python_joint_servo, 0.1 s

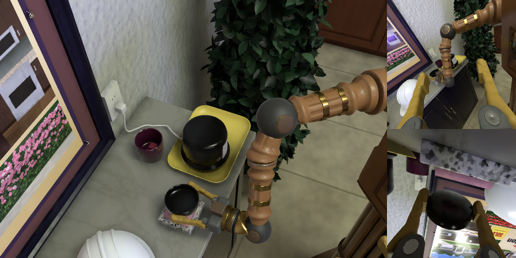R joints 98 6 30 87 -141 -97 150, 607 -268 79, 71 -71 -7, 71 71 0, 92. L joints 134 62 40 135 36 -26 47, 350 71 300, 7 -99 -11, -99 -6 -13, 100. Torso joints 530. Camera 715 227 1080, -18 -57 -80, -94 35 -4
right.servo_j([1.710, 0.113, 0.517, 1.512, -2.469, -1.700, 2.617])
right.gripper.move(0.092)
left.servo_j([2.332, 1.078, 0.697, 2.348, 0.635, -0.459, 0.820])
left.gripper.move(0.100)
torso.move(0.530)

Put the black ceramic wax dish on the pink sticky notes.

right.servo_j([1.685, 0.106, 0.510, 1.493, -2.474, -1.697, 2.628])
right.gripper.move(0.084)
